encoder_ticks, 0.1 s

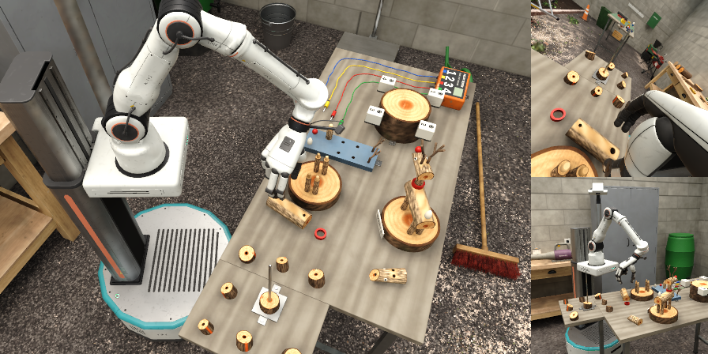R joints -4 28 106 -55 88 118, 520 -86 964, -1 0 -100, -58 -82 0, 67, tips 21 23 177, 33 111 178, 9 110 178, -14 57 94, -31 55 84. Torso joints 595. Base. Camera 447 -850 2026, 0 60 -80, 100 -1 0
2003,2362,3256,1423,3053,3394,67,21,23,177,33,111,178,9,110,178,-14,57,94,-31,55,84,595,0,0,2048

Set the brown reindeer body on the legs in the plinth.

2002,2362,3255,1425,3054,3394,67,21,23,177,33,111,178,9,110,178,-14,57,94,-30,55,84,595,1,-38,2048
